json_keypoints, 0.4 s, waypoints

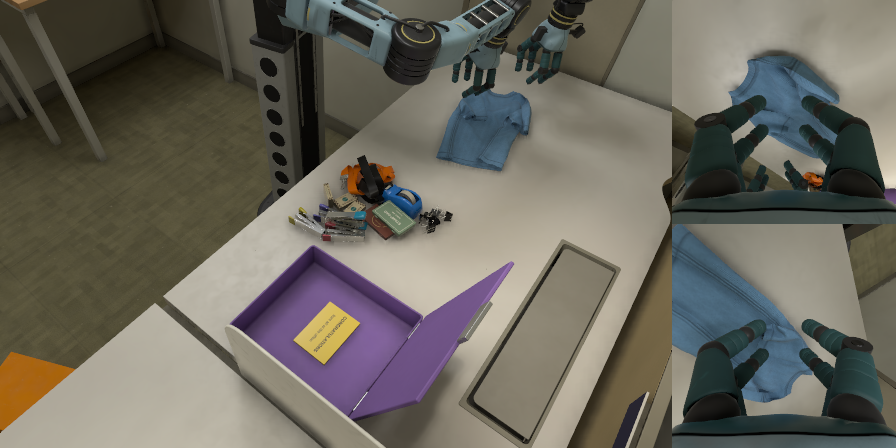R 398 40 862, -23 5 -97, -76 62 21, 36, tips 19 -26 131, 19 26 131, -19 26 131, -19 -26 131. L 527 154 870, -17 -9 -98, 73 -68 -6, 36, tips 19 26 131, 19 -26 131, -19 -26 131, -19 26 131. Base. Camera 611 -1036 1563, -31 56 -77, 88 48 0
{"right": {"points": [426.1, 33.9, 978.2, 419.4, 22.4, 855.7, 377.0, 57.1, 867.6], "thumb": [18.7, -26.0, 131.0], "index": [18.6, 26.1, 131.1], "middle": [-18.6, 26.0, 131.0], "ring": [-18.6, -26.2, 131.0]}, "left": {"points": [547.3, 164.2, 988.2, 547.4, 134.4, 868.7, 506.9, 172.6, 872.2], "thumb": [18.6, 25.8, 131.1], "index": [18.6, -26.1, 130.9], "middle": [-18.6, -26.0, 130.8], "ring": [-18.6, 26.0, 130.9]}, "base": [0.0, 0.0, 0.000]}

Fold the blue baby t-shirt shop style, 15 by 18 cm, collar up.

{"right": {"points": [456.9, -17.4, 964.0, 431.4, -19.7, 845.0, 396.9, -4.0, 859.0], "thumb": [18.7, -20.5, 129.9], "index": [18.6, 18.8, 129.4], "middle": [-18.6, 18.4, 129.3], "ring": [-18.6, -18.5, 129.3]}, "left": {"points": [540.3, 124.1, 975.2, 519.7, 105.9, 856.7, 485.8, 124.4, 866.4], "thumb": [18.6, 20.3, 130.0], "index": [18.6, -18.5, 129.4], "middle": [-18.6, -18.8, 129.2], "ring": [-18.6, 18.9, 129.3]}, "base": [0.0, 0.1, 0.001]}
